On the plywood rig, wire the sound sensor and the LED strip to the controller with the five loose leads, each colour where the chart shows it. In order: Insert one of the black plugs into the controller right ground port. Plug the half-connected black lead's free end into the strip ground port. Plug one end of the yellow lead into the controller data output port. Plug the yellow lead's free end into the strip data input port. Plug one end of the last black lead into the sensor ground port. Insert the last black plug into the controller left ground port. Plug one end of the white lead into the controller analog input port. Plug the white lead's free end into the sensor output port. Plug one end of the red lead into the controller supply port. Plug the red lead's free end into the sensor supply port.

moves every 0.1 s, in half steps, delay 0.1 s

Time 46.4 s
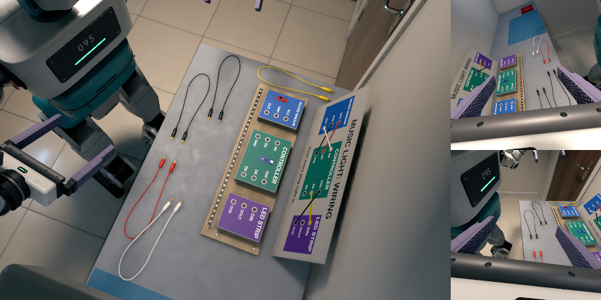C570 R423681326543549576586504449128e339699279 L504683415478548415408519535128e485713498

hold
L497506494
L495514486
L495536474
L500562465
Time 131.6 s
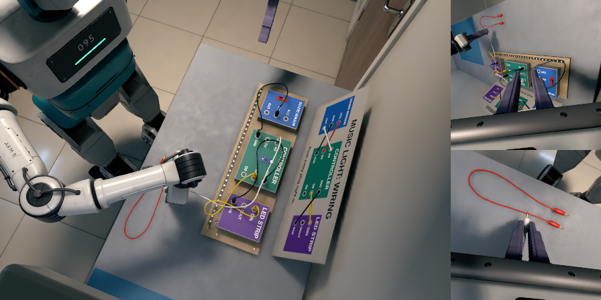C570 R461751315474596509512494599010e405684289 L527709408478574437521567571023e490680501

R549412561515488458500
R556422565514488457500
R562432568513488455500e489488494
R569442570513488455500e496492498
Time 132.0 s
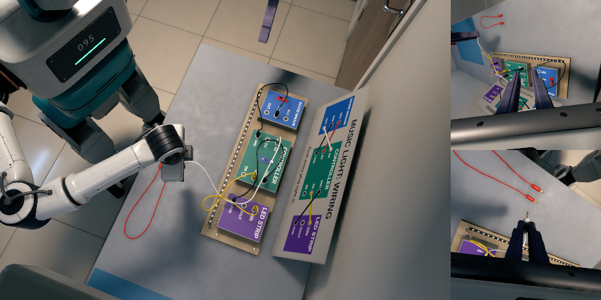C570 R471732328506598518498482598010e400678286 L527709408478574437521567571023e490680501

R574452573510488455500
R577464573510488455500
R578476572508488454500
R581490569507490455500
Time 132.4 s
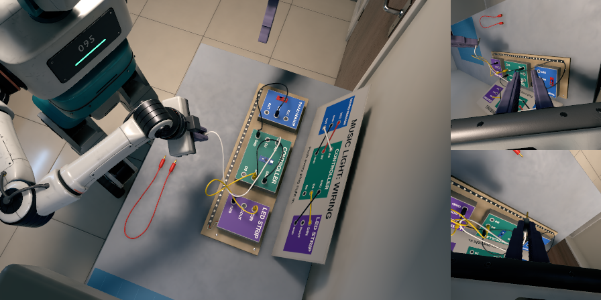C570 R487721344536589527482478596010e401678287 L527709408478574437521567571023e490681501

R583502568506492453500
R583514565504492452500
R582526560503492453500
R580538556503494453500
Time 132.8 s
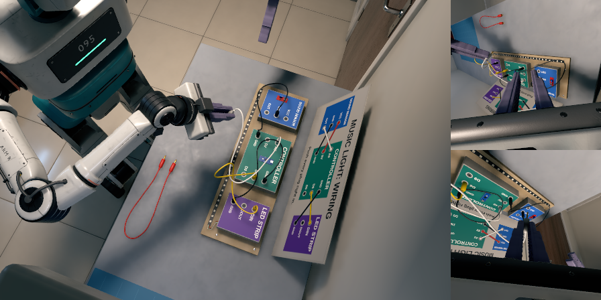C570 R506721359562571534468484593010e406686290 L527709408478574437521567571023e490681501

R576548552503494453500
R574560549501496458500
R571572543501498463500
R560580534501500477500
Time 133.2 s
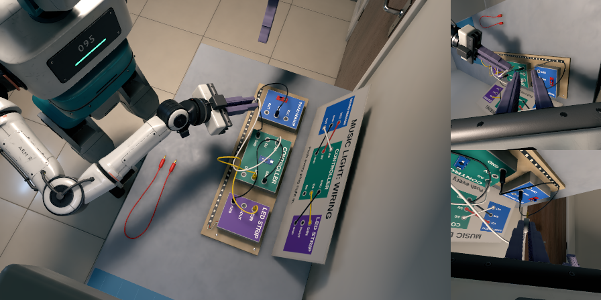C570 R523730371580546538460495591010e411703297 L527709408479574437521567571023e490681501

R547580524
R529564514
R513544505497500500500
R501524499
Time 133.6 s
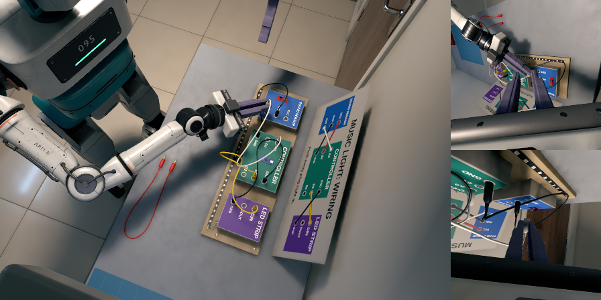C570 R534745377584537539459498591010e415716308 L527709408479574437521567571023e490681501

hold
hold
hold
R500506500
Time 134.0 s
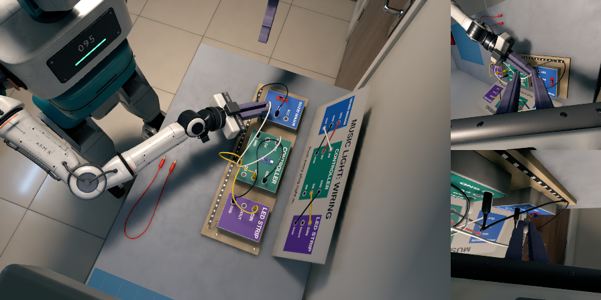C570 R534748377584538539459499591010e414717309 L527709408478574437521567571023e490681501

R501512501
R501516501
R500518500
R499516501499498501500
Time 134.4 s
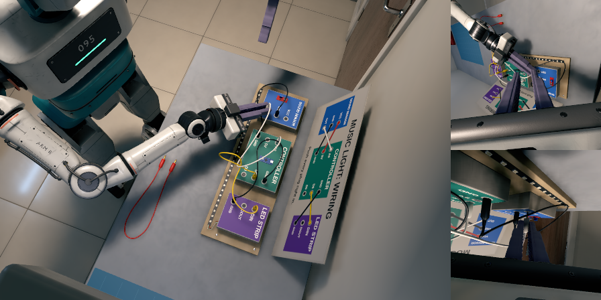C570 R534750377584538538459499591010e414718310 L527709408478574437521567571023e490681501

R497516500
R497514500
hold
hold
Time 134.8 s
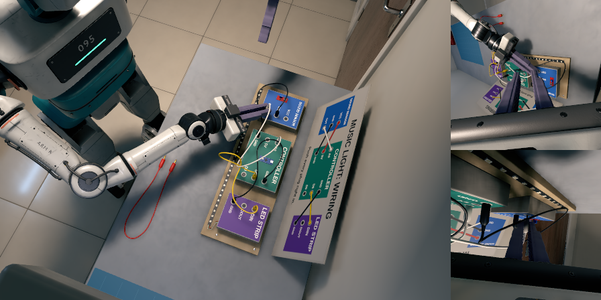C570 R534752377584537539458500591010e414719310 L527709408478574437521567571023e490681501

R497522500498500504500
R494534500497500506500
R494542500
R494546500498502510500
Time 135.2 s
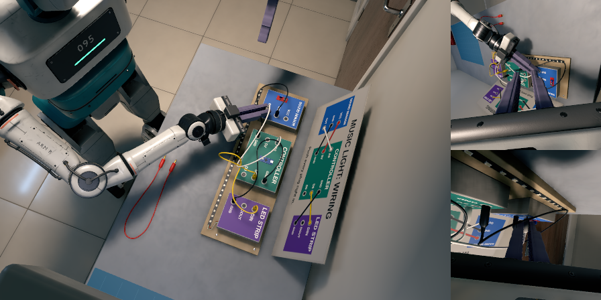C570 R534753377585537539458501591010e414719311 L527709408479574437521567571023e490681501

R493540498
R494538500497500511500
R494528500497500508500
R497518500498500507500
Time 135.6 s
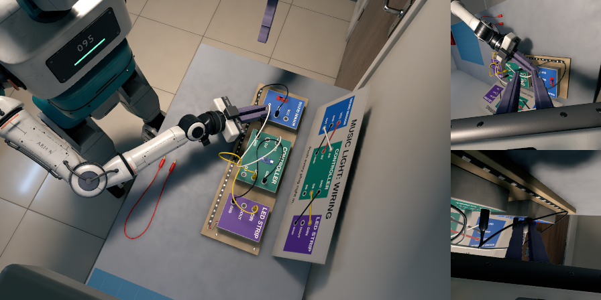C570 R534753377585536539458500591010e414721311 L526709408479574437521567571023e490681501

R497514500
hold
hold
R497508500498500504500
R499502501500500503500
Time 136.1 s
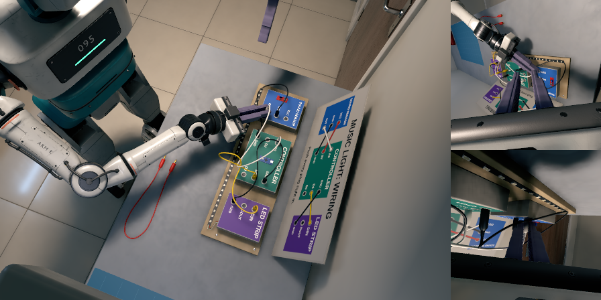C570 R534753377585537539459500591010e414720311 L527709408479574437521567571023e490681501

R499500501
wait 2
R499504501
R499506501500500500513
hold
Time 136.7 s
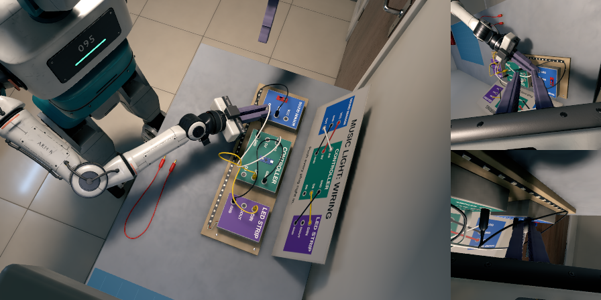C570 R534753377584537539459499591010e414720311 L527709408478574437521567571023e490681501

hold
hold
hold
hold
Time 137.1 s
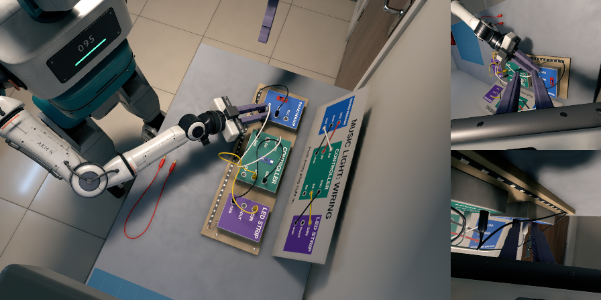C570 R534754377584537538459499591023e414721311 L527709408478574437521567571023e490681501

hold
hold
R489494494
R476486487
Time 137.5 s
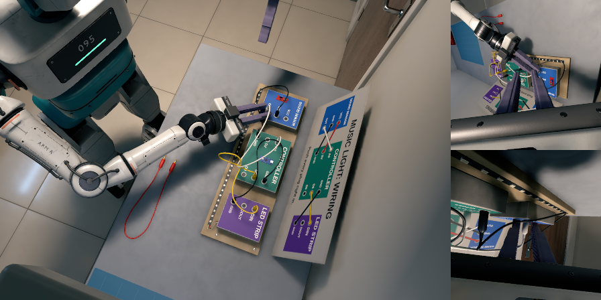C570 R534754377584537539459499591023e414721311 L527709408478574437521567571023e490681501

R455474476
R437464466504500504507
R428462461518506516500
R429468460533512529500
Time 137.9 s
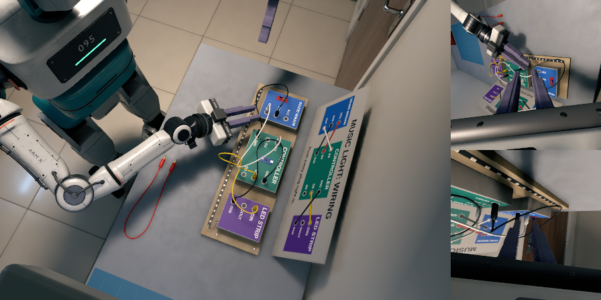C570 R523748371584539539460496591023e406720303 L527709408478574437521567571023e490681501

R435476463541516538500e453482456
R440480466543518539500e459484465
R443484469544520541500
R444486467543522542500
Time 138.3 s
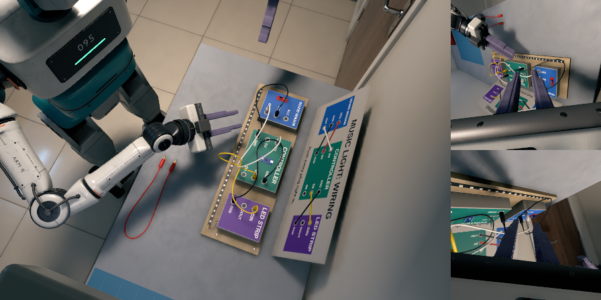C570 R508742363577548542478459588030e396716292 L527709408478574437521567571023e490680501

R444488467540524542500
R444492467540524542500
R446494466538524544500
R447496464535526544500
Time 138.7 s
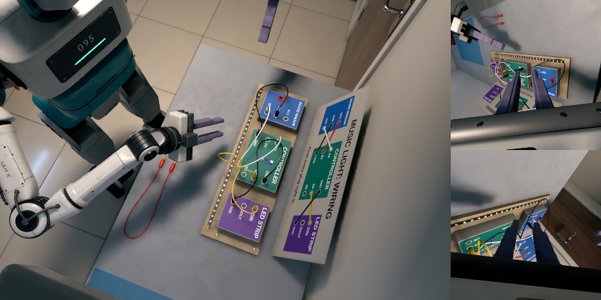C570 R496740356568558545511431572030e388713287 L527709408478574437521567571023e490680501

R447496467535528544500
R447500467534530542500
R450504467533530543500
R451506469531530545500
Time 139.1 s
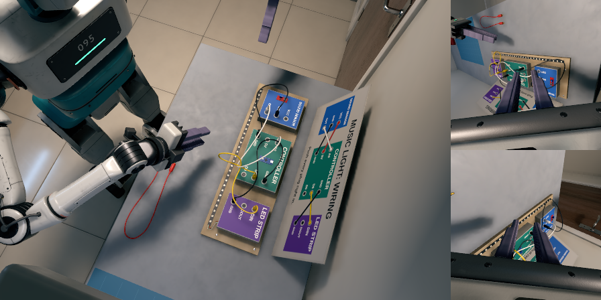C570 R484740348558566548548425545030e380710283 L527709408478574437521567571023e490680501

R454506469528532545500
R454510469527532546500
R457512472527532546500
R461514473524534546500
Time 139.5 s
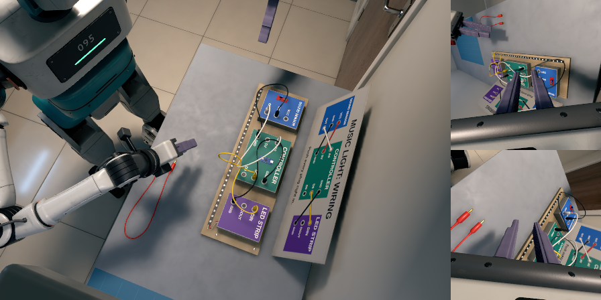C570 R473741341546573551580441513030e374708280 L527709408478574437521567571023e490680501

R464518473521536546500
R465520478521536546500
R469524479520536547500
R472528479518536546500
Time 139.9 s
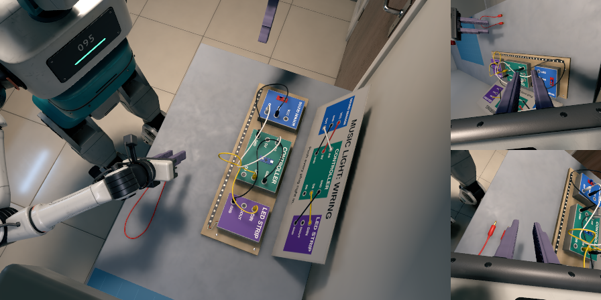C570 R465745336534578553594473480030e371706279 L527709408478574437521567571023e490680501

R472540482513530537500
R474552484508520526500
R483546488504510513500
R495534494501504504500
